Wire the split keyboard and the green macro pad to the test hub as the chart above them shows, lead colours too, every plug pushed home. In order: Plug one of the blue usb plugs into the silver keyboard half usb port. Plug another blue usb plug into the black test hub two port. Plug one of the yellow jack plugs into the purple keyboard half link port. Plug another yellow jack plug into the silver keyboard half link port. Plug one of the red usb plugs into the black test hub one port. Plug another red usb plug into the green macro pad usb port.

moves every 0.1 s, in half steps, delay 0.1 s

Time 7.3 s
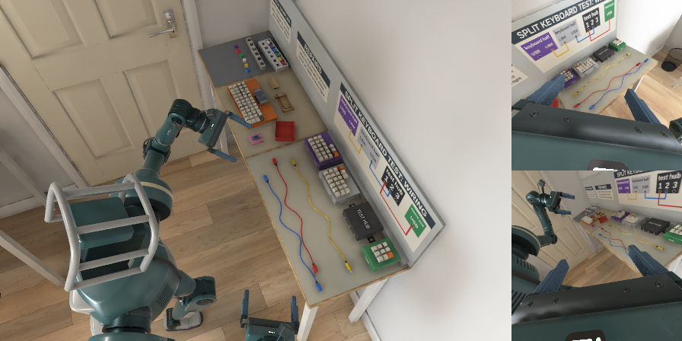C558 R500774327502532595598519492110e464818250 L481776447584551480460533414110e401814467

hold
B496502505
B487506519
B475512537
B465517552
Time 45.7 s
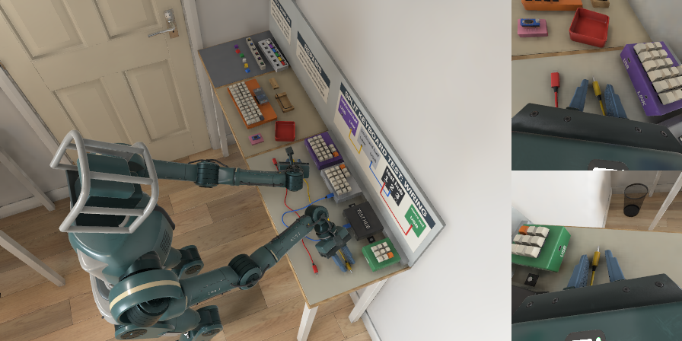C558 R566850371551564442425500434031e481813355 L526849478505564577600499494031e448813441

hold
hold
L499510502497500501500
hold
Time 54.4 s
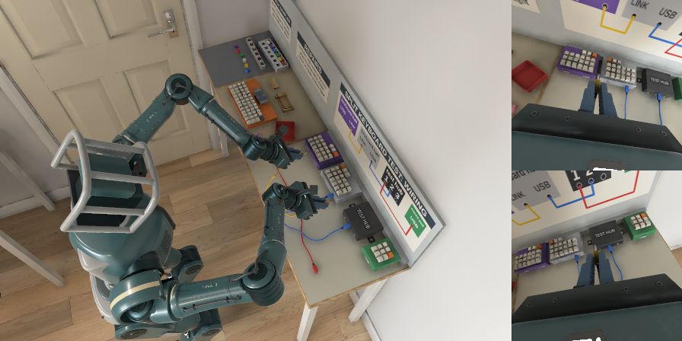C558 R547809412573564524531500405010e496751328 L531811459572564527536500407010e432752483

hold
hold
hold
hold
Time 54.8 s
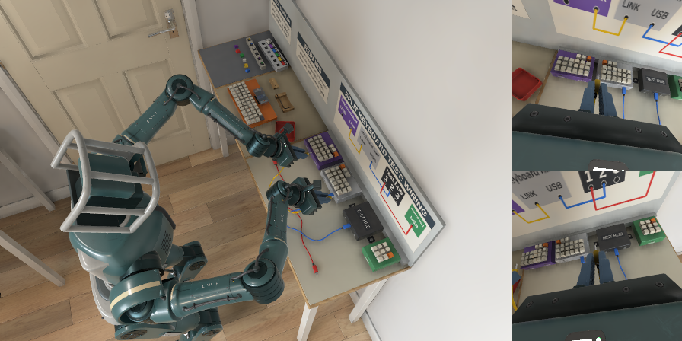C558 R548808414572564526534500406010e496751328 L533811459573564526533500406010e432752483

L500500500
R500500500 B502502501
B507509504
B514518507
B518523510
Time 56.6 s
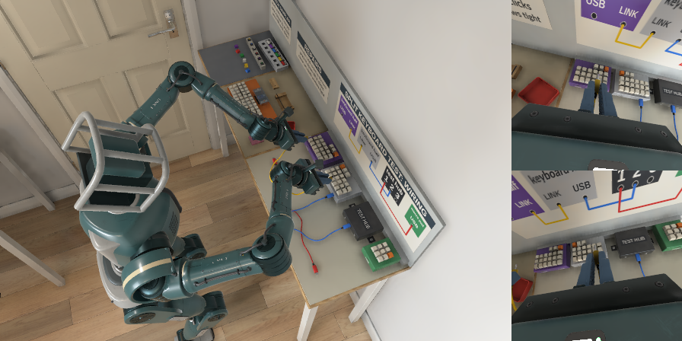C558 R550808432571564528537500407010e501751344 L534811477572564528536500407010e433752497

R496534509 L505534489
R495558517 L508558482
R493574521 L509572478
R491582520 L510582476
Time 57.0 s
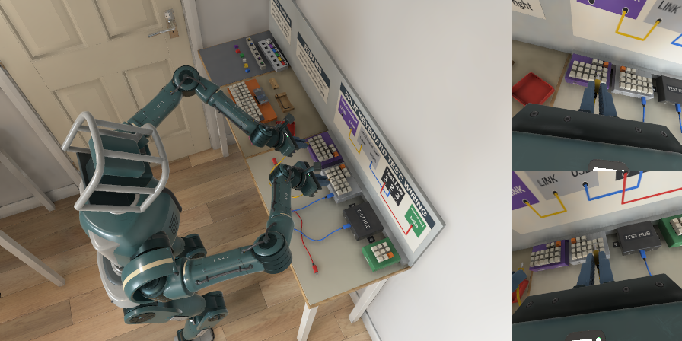C558 R549819435571564528537500407010e502757349 L535822473572564528536500407010e437758495

R493578517 L510578481
R497560512 L505560487
R498540504 L500540494
R500518500 L498520499
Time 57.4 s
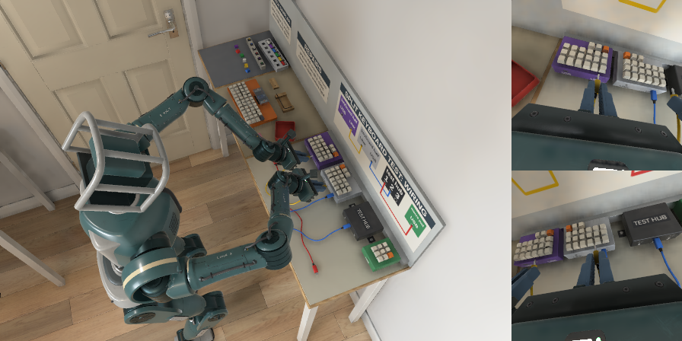C558 R548832438571564529537500407010e503766353 L537835471572564528536500407010e441766493

R498506499 L500506500
hold
hold
hold
L502510501500502500500
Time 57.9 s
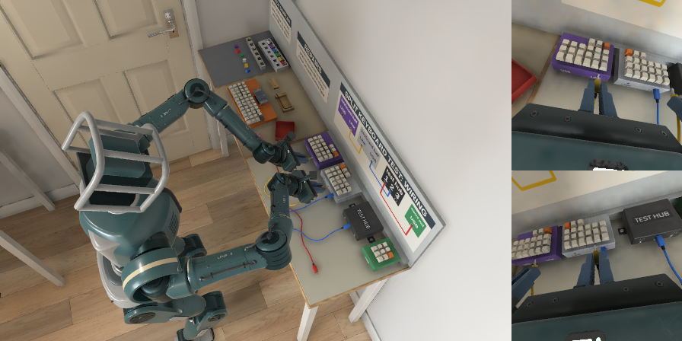C558 R548833438571564529537500407010e503766353 L537836471572564528536500407010e442767493

L506524502
L507534503499502502500
L510534502
L508528501
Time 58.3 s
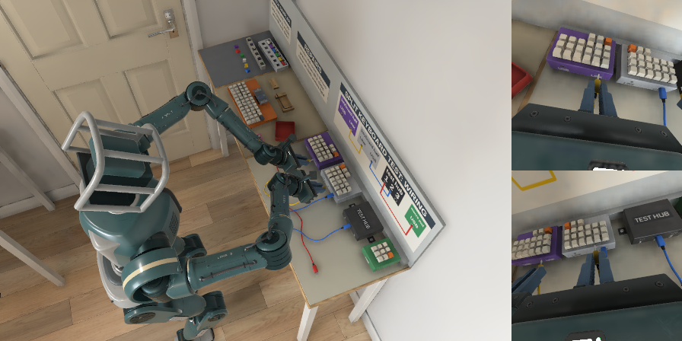C558 R548833438571564529537500407010e503766353 L538842471572564527535500406010e443771491

L506520502498502499500
L504510502
L501504503500500500500
hold
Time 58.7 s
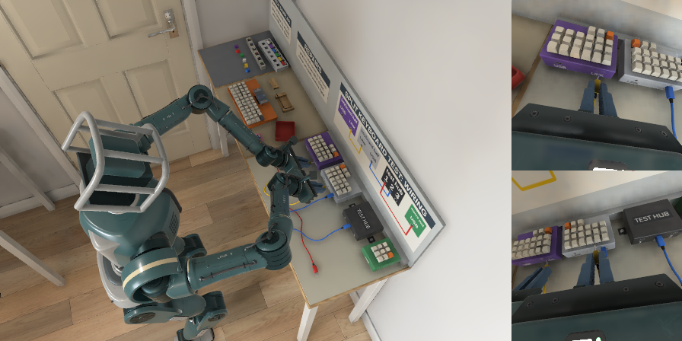C558 R548833438571564529537500407010e503766353 L539845472572564526534499406010e443773491

hold
L503500503
L507500505500498500500
L508500506
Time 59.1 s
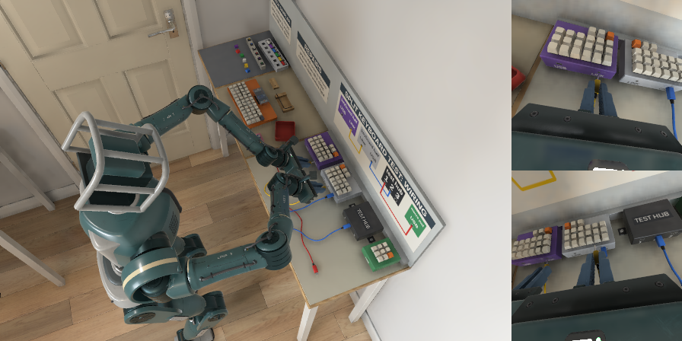C558 R548833438571564529537500407010e503766353 L540845472572564526535499406010e444773491

L507498503
L509498504e505494493
L511498505501500498500
L512498507
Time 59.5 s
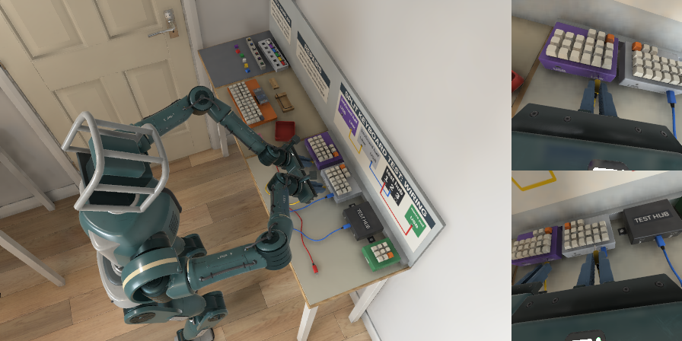C558 R548833438571564529537500407010e503766353 L541845473572565526535499406010e445773489

L513498510503500497500
L517496511
L517496511502498496500
L519494512
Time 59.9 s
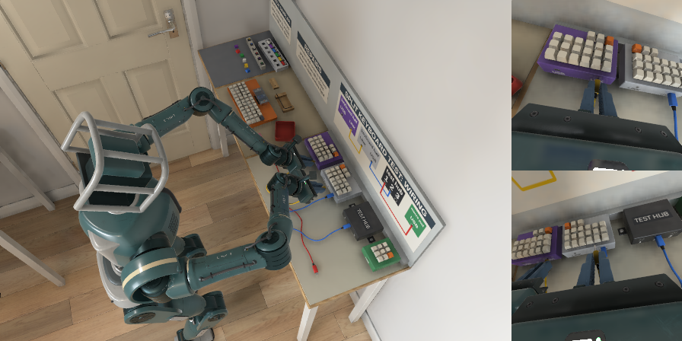C558 R548833437571564529537500407010e503766353 L543845473572564526535500406010e445773489

L520494515
L523494516502498494500
L522494516
hold
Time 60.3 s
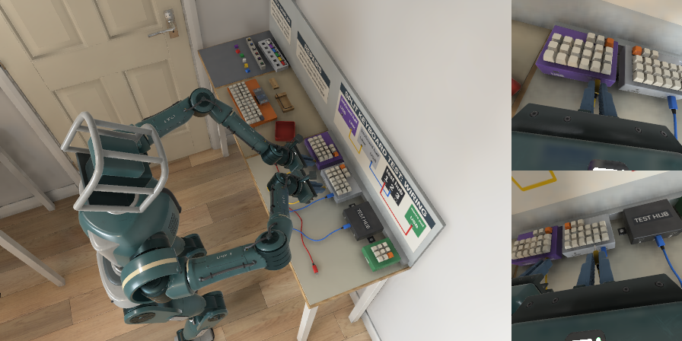C558 R547833437571564529537500407010e503766353 L544845473572564526535499406010e446773488

hold
L512494512
L508496508503500497500
L501498503501500498500
L496498498500500500500
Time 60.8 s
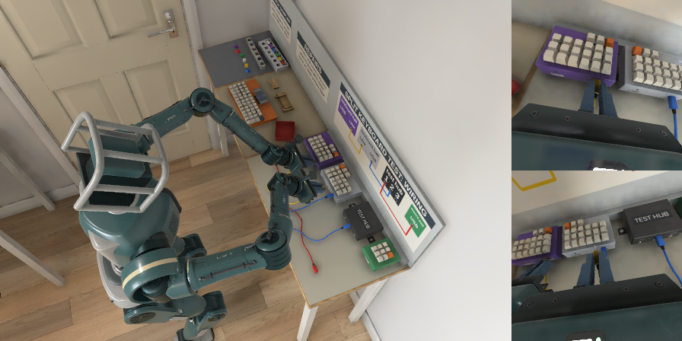C558 R548833438571564529537500407010e503766353 L544845473572564526535500406010e445773488

hold
hold
L498498499
hold
hold
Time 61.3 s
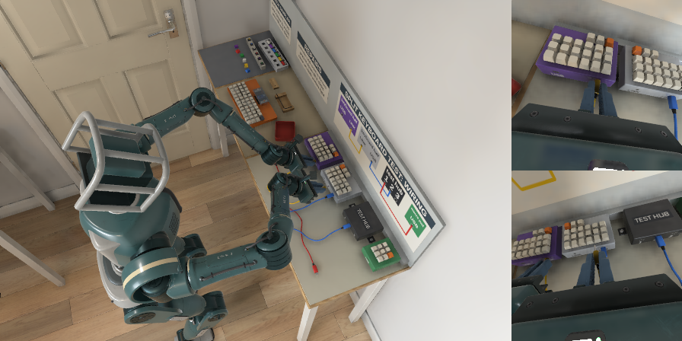C558 R548833438571564529537500407010e503766353 L544845473572564526535499406010e445773489

hold
R502502496 L498498499500500500516
R503506493 L498496499
R499508502 L493484501
R495508517 L490472504
R489508532 L485454509
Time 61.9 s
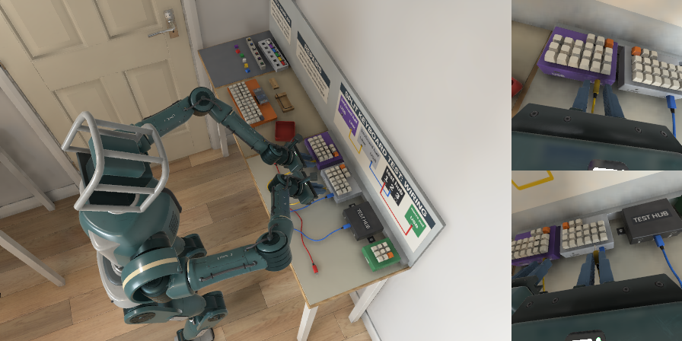C558 R548834438571564529537500407010e503767354 L543842473572564526535499406026e444771490

R486506538 L480444516
R483504541 L473444534
R483502541 L463452552
R485504535 L460456555
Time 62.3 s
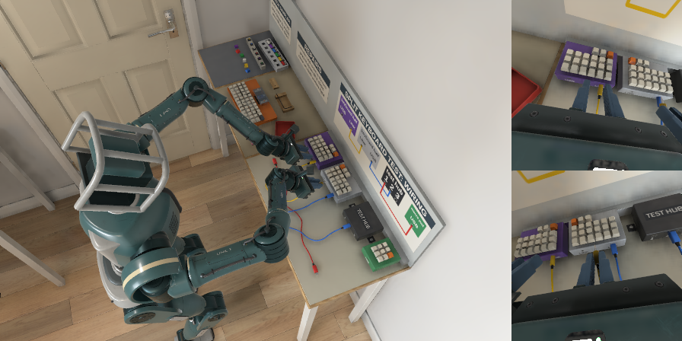C558 R545835446571564528537500407010e501769362 L538831479572564526535499406026e436763497

R488502528 L463456541
R492502518 L474462515
R496500514 L486472496
L495486491
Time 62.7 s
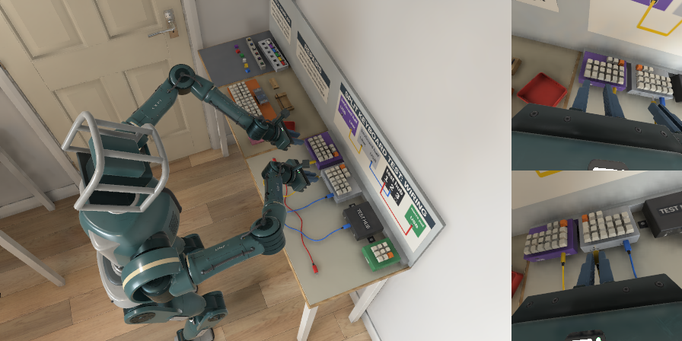C558 R543836451571564529537500407010e499771366 L531823485572564526535499406026e429758502

hold
hold
hold
R503514503500502500500
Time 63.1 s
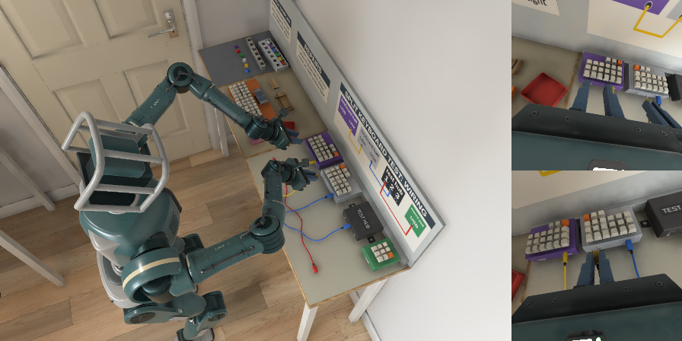C558 R543836452571564529537500407010e499771366 L531821485572564526535499406026e429758502

R506526507
R507536509499502502500
R508536508
R507534505
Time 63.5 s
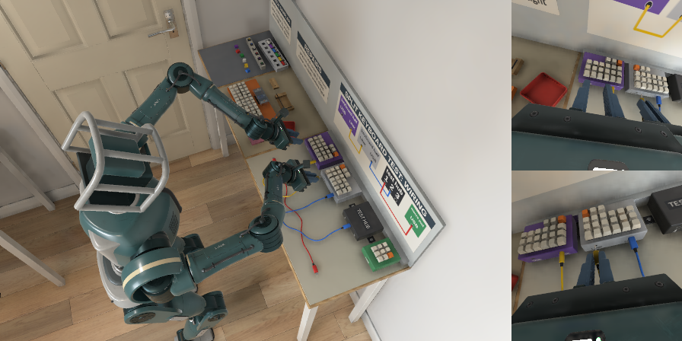C558 R544843453571565527536500407010e497776370 L531822485572564526535499406026e429758502

R507524505
hold
R502504501
R500500500
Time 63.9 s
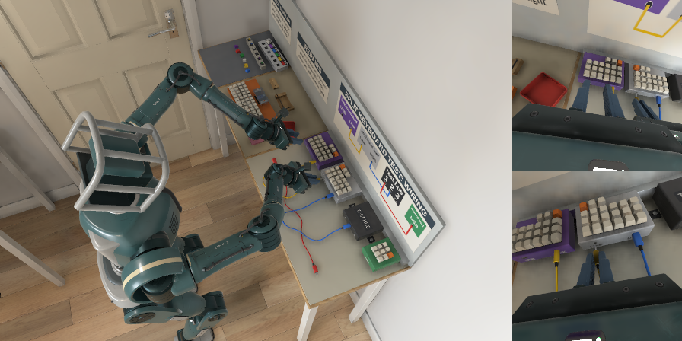C558 R545846454571565527536500407010e497779371 L531822485572564526535499406026e429758502

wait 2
R503500499
R507500499
R509500499
R510500502
R509498504
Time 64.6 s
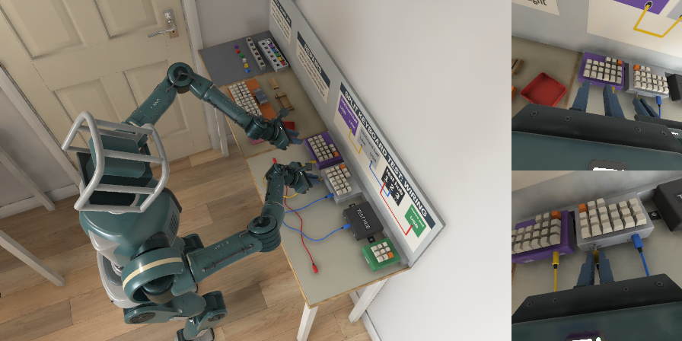C558 R546846454571565527536500407010e497779371 L531822485572564526535499406026e429758502

R514498504
R516498503501502498500
R518498503
R522498505500504496500
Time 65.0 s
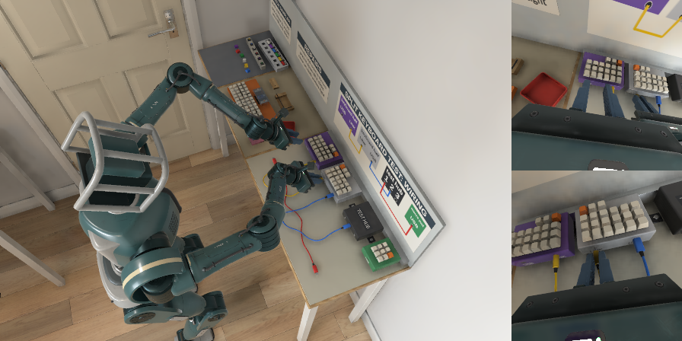C558 R548846455571565527536500407010e496780372 L530821485572564526535499406026e429758502

R523496503
R525496502
R530496502502502494500
R530496502
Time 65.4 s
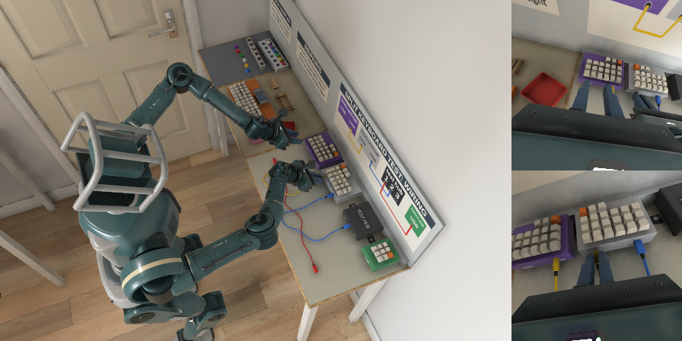C558 R549846455571565526535500406010e495781373 L530821484572564526535499406026e429758502

R530494502
hold
hold
R522496500
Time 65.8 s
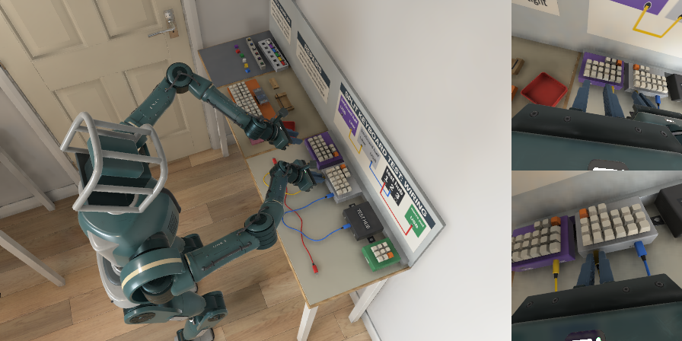C558 R550846456571565526534500406010e495781374 L530821484572564526535499406026e429758502

R513496499502500496500e501492498
R504498500501498498500e502490496
R498498499500498500500
hold
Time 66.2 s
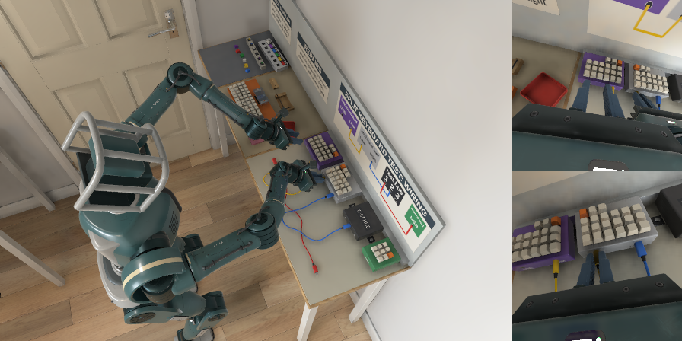C558 R550846455571565527535500406010e496780373 L531821485572564526535499406026e429758502

hold
R498498499
hold
R496498500500500500525 L500498500500498500509
L498498504500494500500
